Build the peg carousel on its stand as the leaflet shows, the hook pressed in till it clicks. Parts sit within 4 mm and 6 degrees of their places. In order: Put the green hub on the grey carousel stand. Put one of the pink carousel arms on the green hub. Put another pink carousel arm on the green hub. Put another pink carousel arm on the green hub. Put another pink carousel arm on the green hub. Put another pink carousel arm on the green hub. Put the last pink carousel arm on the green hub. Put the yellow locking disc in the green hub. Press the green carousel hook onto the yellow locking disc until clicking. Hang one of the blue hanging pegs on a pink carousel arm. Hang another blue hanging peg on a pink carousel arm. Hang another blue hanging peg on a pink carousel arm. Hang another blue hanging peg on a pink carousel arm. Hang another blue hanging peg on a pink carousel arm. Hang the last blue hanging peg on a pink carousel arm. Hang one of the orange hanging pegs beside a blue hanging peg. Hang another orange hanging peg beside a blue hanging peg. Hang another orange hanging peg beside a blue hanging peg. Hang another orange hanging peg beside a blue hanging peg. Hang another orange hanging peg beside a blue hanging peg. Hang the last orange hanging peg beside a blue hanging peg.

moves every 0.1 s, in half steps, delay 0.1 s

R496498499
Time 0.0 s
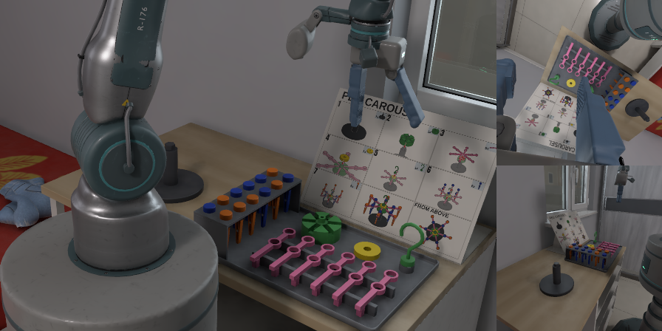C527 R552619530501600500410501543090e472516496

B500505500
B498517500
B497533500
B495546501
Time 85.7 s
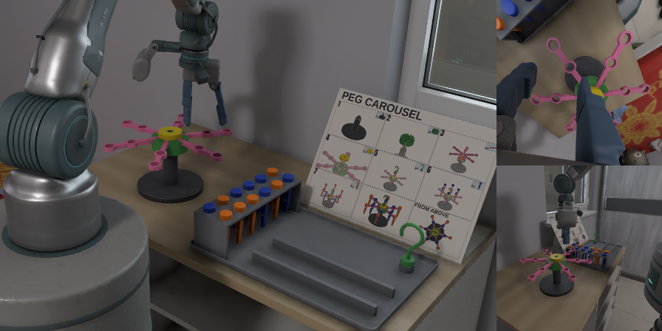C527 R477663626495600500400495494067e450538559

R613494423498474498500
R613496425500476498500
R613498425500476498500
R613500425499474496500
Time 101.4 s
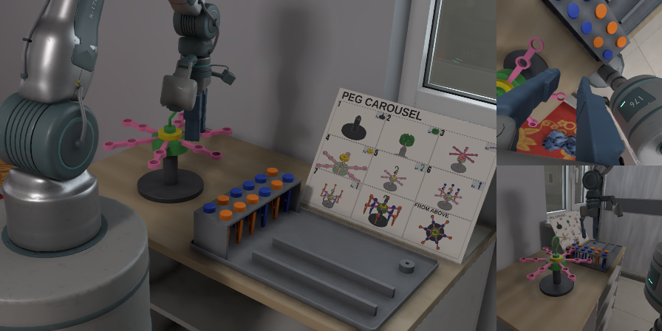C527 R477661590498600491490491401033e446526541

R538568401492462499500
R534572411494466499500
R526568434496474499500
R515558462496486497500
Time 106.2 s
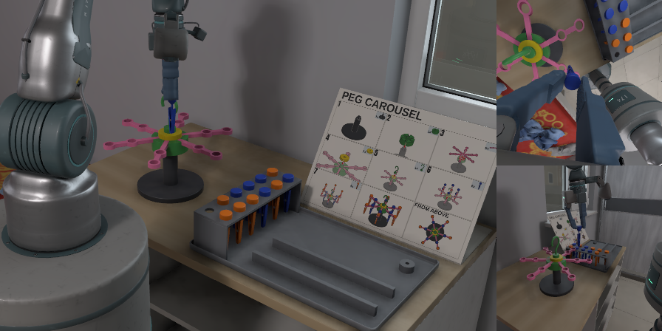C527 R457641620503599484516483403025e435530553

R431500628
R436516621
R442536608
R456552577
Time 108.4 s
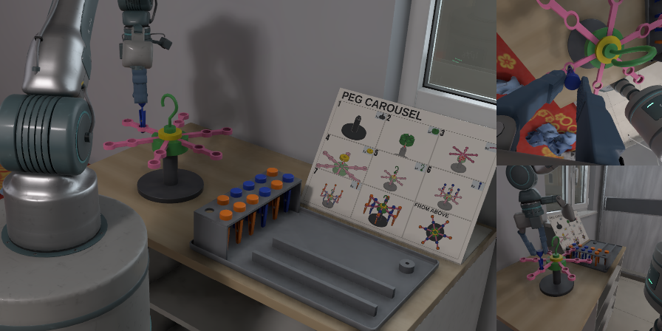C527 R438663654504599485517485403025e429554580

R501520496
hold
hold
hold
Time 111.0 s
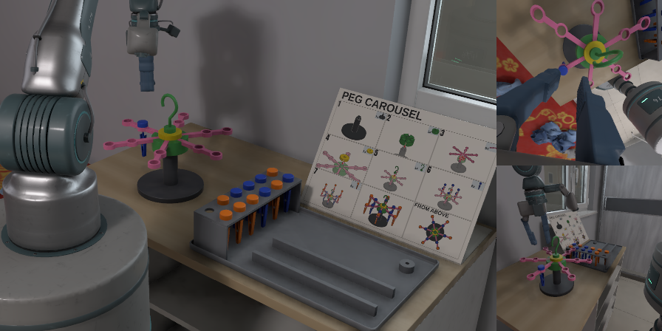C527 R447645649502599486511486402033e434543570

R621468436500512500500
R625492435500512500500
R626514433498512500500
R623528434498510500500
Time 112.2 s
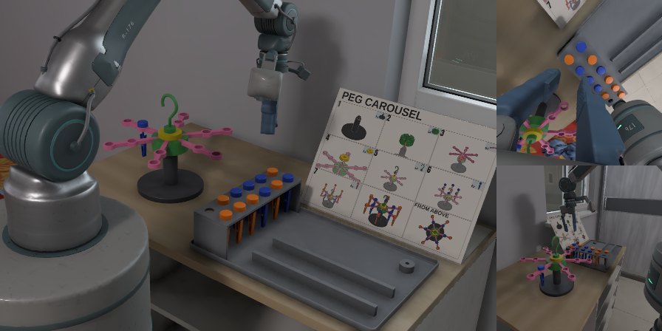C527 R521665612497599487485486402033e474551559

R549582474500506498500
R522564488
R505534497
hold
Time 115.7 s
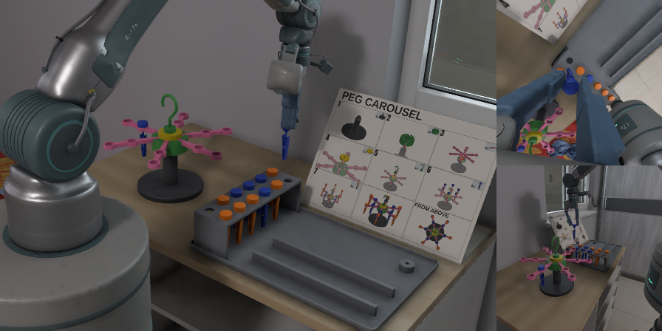C527 R524652610497599486481486403025e468544554

R380468536
R374474537498500502500
R374482537498500502500
R378490537498500502500
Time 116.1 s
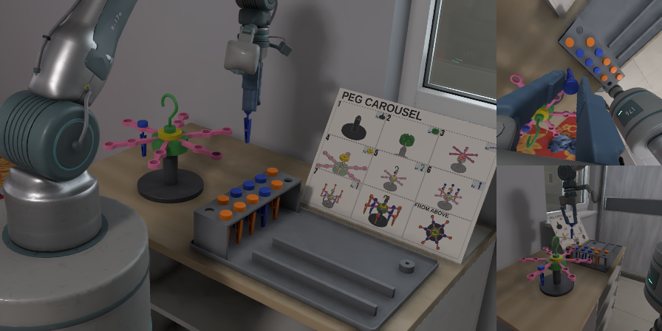C527 R499646618498599485482485403025e455537555

R391504533498500502500
R412516525
R447528513
R479534504
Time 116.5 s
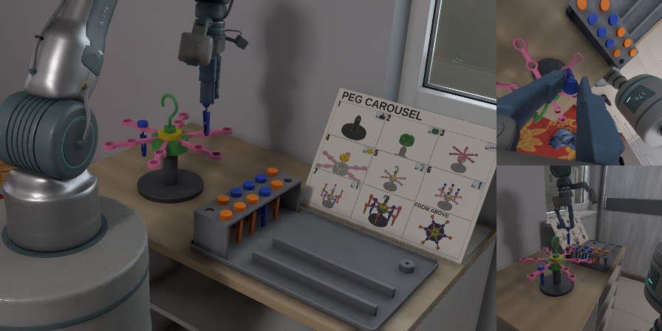C527 R477648624498599483482483403025e447537559

R496524499
hold
hold
hold
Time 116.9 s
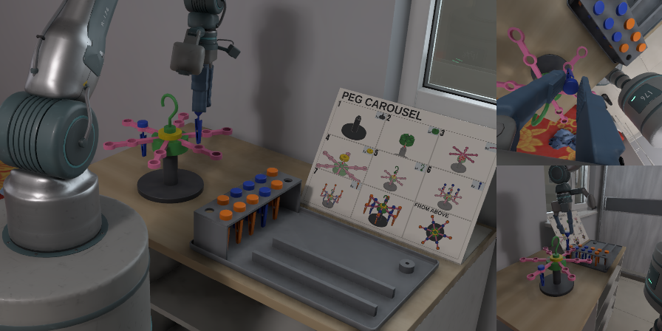C527 R476653624497599483482483403025e447538560

hold
hold
R500498498
R503498496
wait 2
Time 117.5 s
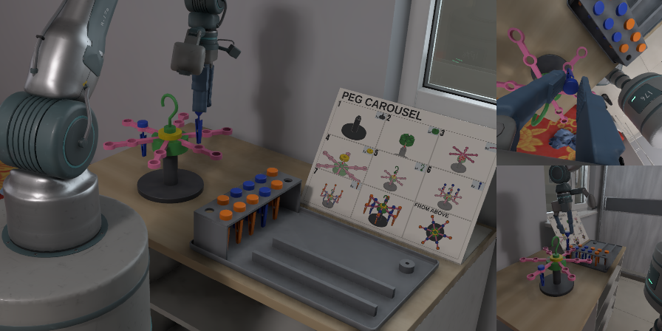C527 R477653624497599484482483403025e448538560

hold
R498510500502500502500
R500526500504500503500
R500550498504502503500
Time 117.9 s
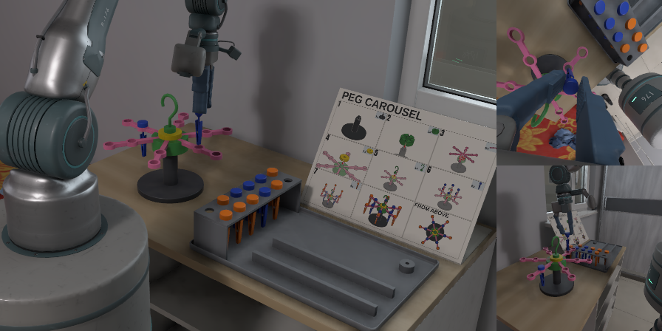C527 R477655624496599485482484403025e448539561

R501564496
R501572496
R500572498
R498560498
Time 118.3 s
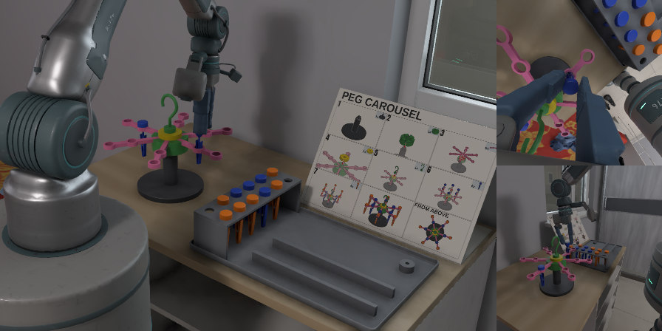C527 R477670624495599485482485403025e451545567

R498540498
R498518498
hold
hold
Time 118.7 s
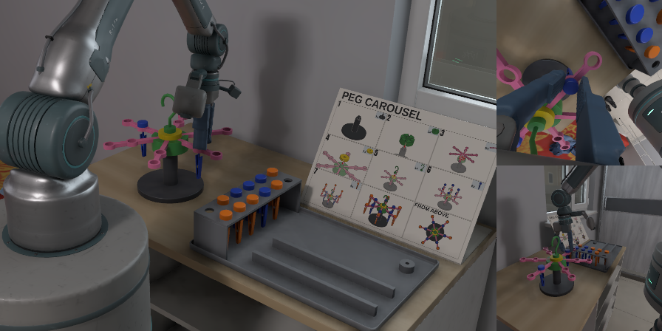C527 R477676624495599485482485403025e452548569

hold
hold
R500498498500500500508
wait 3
R498492498
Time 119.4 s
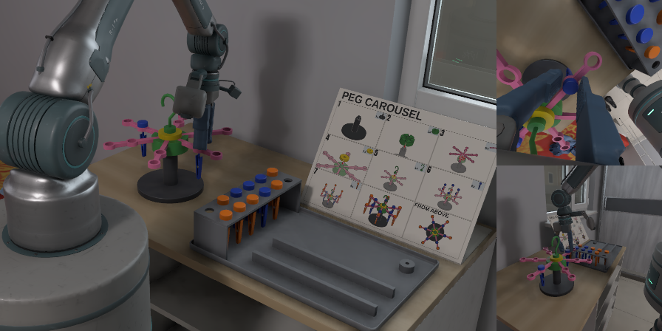C527 R477676624495599485482485403033e452548569

R499466496
R501442492500498500500
R513444482500492498500
R528464470500482500500
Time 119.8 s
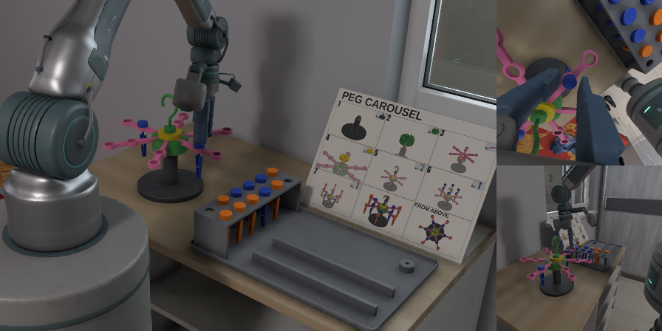C527 R477669623496599485483485403033e451543564

R551488452500470500500
R571506433500460500500
R583522421502454498500
R583532419502450498500
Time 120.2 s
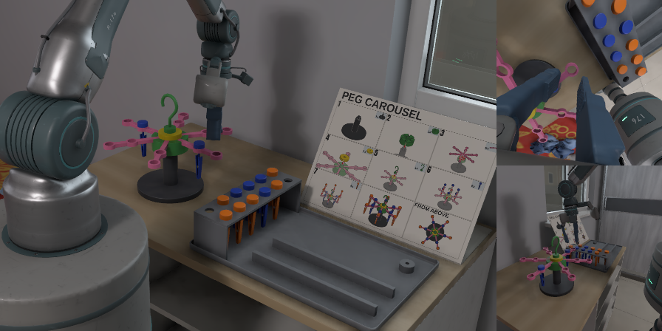C527 R489668613499599485506485401033e457540558

R576544426500452498500
R564550436500458498500
R542550457500472498500
R522540480500486498500
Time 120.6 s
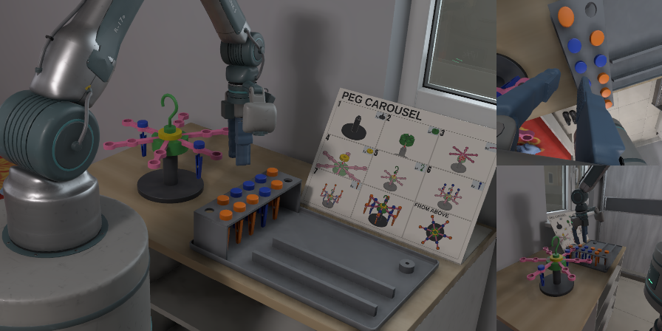C527 R505677598504599487538487408033e465543556

R505522493
hold
R498498498500500498500
hold
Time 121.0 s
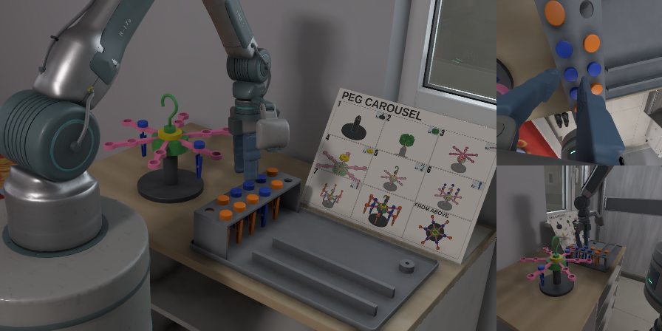C527 R507682597505599487541486410033e466544557

R498500500
R498512498
R498524498
R496530497
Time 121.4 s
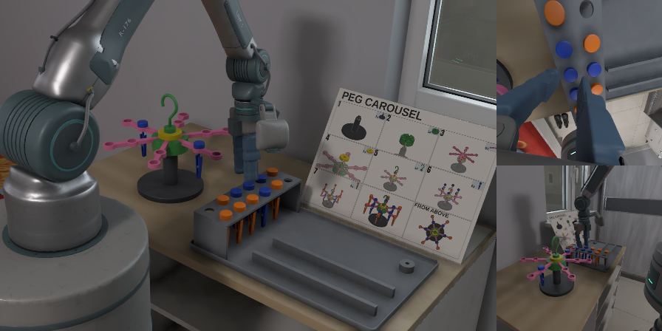C527 R507684596506599487541486410033e467546558

R496528501
R496516499
R498504500
hold
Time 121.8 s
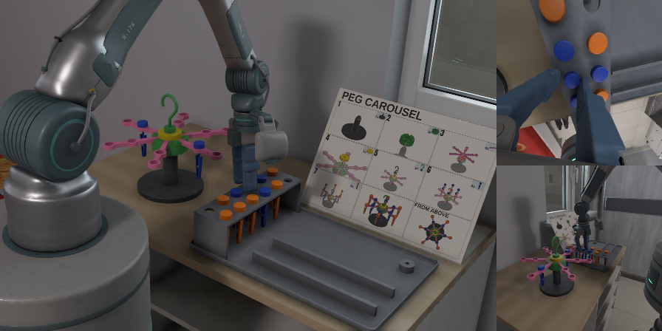C527 R506689597506599487541486410033e469548560

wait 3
R498498500
hold
hold
R498498500500500500491
hold
hold
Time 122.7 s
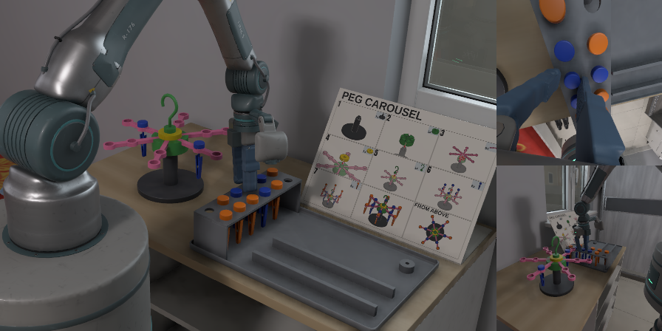C527 R507689597506599487541486410025e469548560

hold
R496480497
R496450497
R498420498
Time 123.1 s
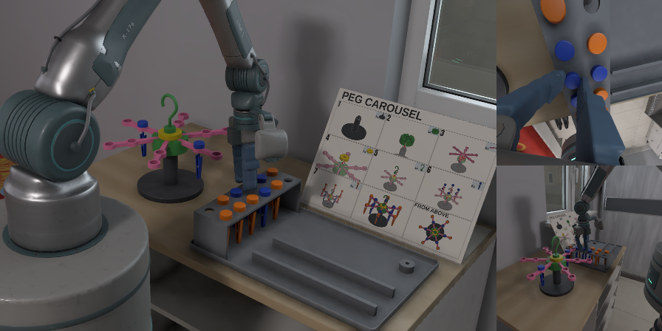C527 R506685597506599487541486410025e467545558

R498400500
R498392500
R498390500
R490404512498506500500
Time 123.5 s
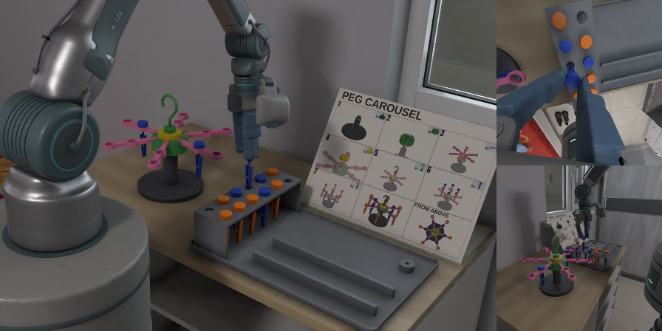C527 R506663597506599488541486410025e460535548

R473430536498516500500
R452452567498530500500
R431464593498544500500
R418470609498552500500
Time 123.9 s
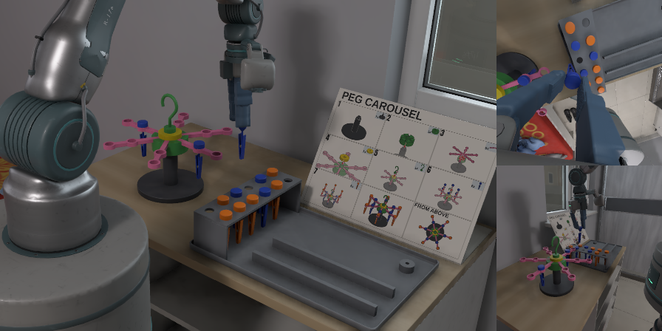C527 R497651610504599486521485403025e454534551

R412474617498554500500
R412480617500556500500
R412484618500556500500
R414490619500554502500
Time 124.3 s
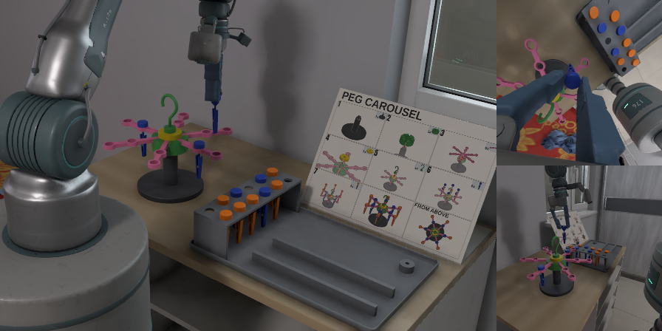C527 R479646634498599484481484403025e448542564

R414494621500554502500
R417502613502552502500
R425510603502544502500
R444522575502530500500
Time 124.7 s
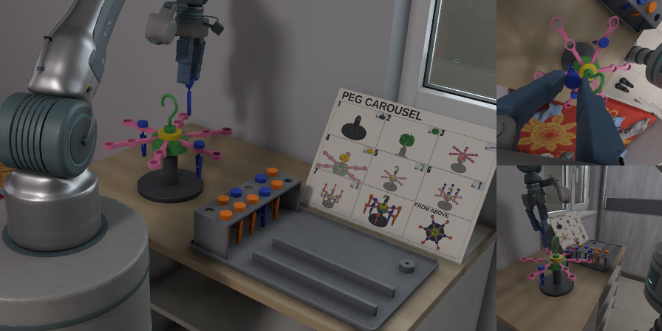C527 R461646658492598485448483416025e443557579

R470536543502514500500
R489532514
R500516502
hold
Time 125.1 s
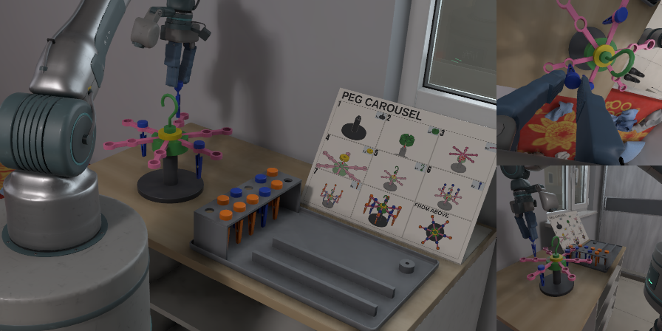C527 R457652665491599486443483420025e442563584

hold
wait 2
R503498494
hold
hold
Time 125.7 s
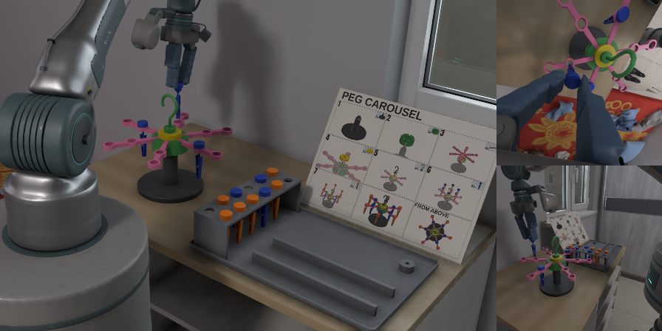C527 R457653664490599486443483420025e442563584

hold
R501510496504502501500
R501526496506502499500
R501546496
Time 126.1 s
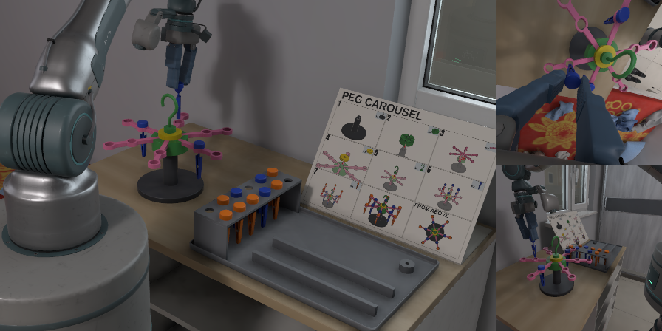C527 R457655664490599488442484420025e443562583

R500562498502500500500
R500574498
R501572496
R501558496
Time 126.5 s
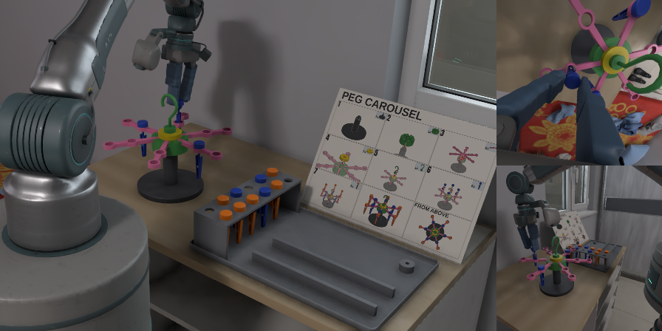C527 R457668665490599489442485420025e443568587

R501540496
R501518496
hold
R500496498
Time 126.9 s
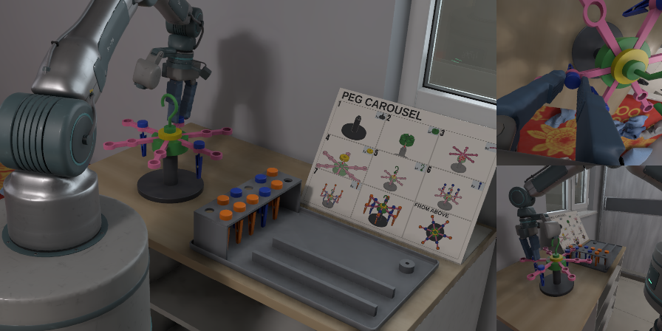C527 R457676664490599489442485420025e444570588

hold
R500498498500500500508
hold
hold
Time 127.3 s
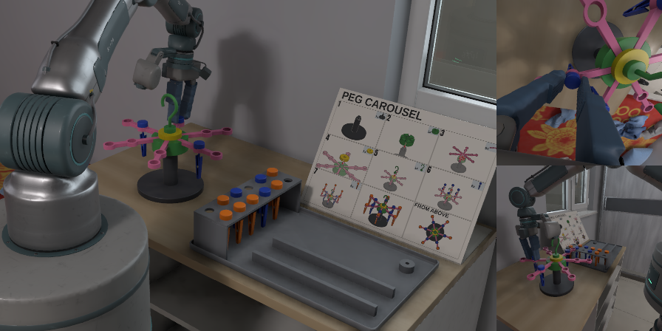C527 R457676664490599489442485420032e444571588

hold
R501492496
R499466496
R499442492
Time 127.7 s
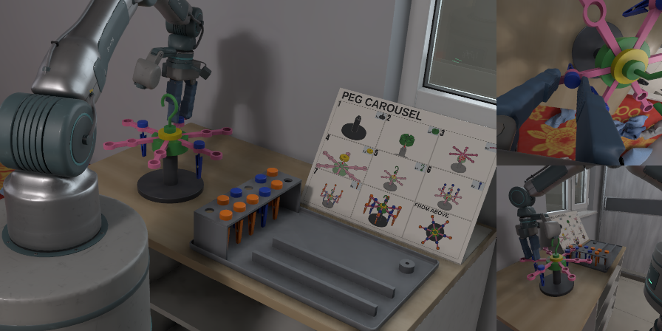C527 R457674664490599489442485420033e443569587

R512440476500508500500
R530460455500516500500
R553476428500528500500
R571486409500538500500
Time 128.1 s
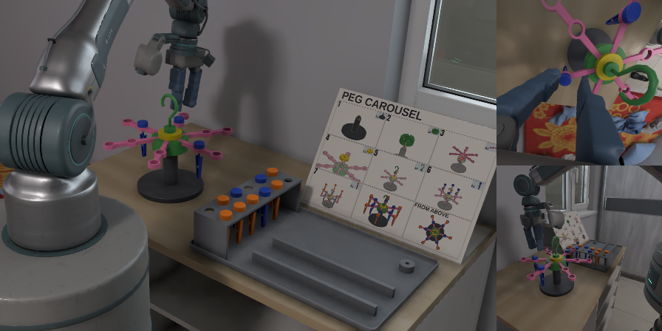C527 R463665656489599490433486427033e446558580

R579492396500544500500
R580498392498544500500
R578504392498544498500
R578508394498544498500
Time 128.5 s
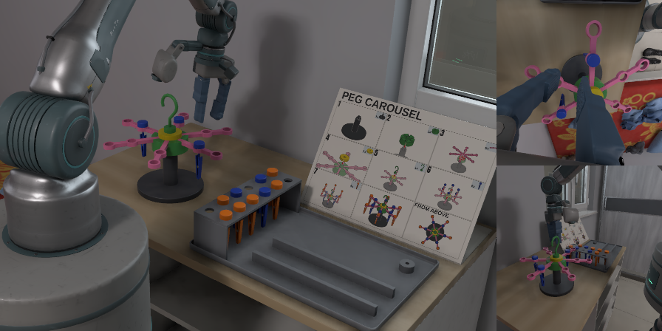C527 R480665634487599494413486452033e455547567

R578512394498546500500
R580516394498546500500
R577522396498544498500
R575528399498544498500
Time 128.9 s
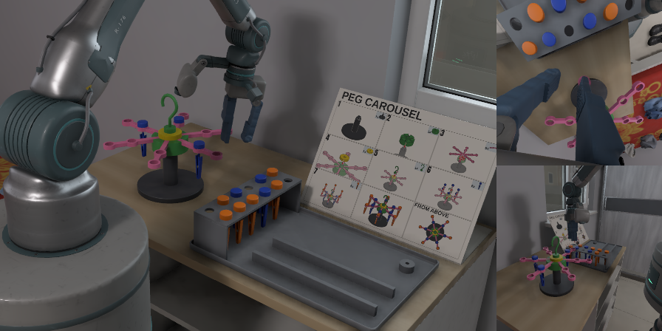C527 R497669612486599499402486484033e464542555

R570536405498542500500
R562544415498538500500
R541546442498524498500
R519542471
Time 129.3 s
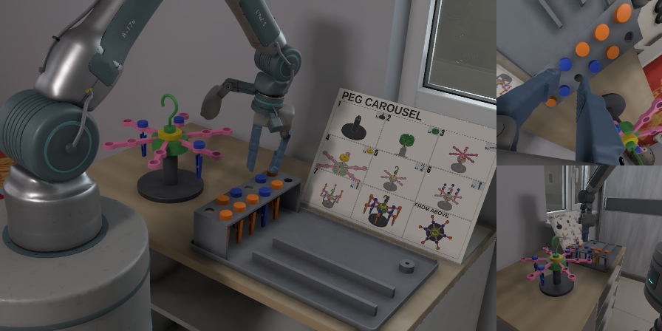C527 R511678595486599502402485510033e474544549

R504524491
R499508496
R498498498
hold
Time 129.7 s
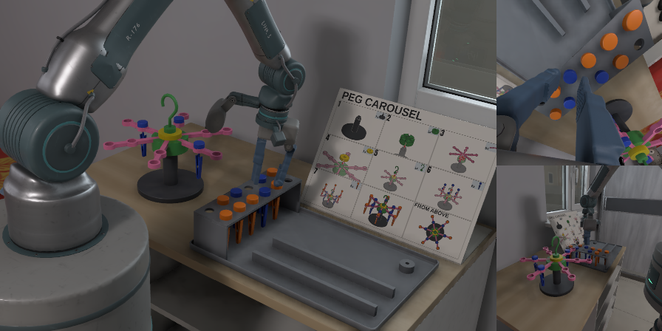C527 R512682594486599502401486510033e476545550

hold
hold
R496498501
R493496503
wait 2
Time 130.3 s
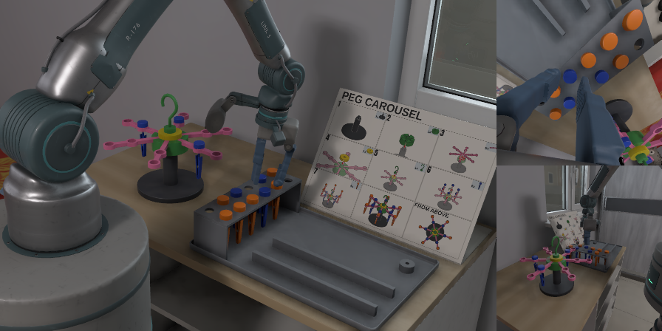C527 R511682594486599501401486510033e475545550

hold
R498512498
R499526496
R499534496
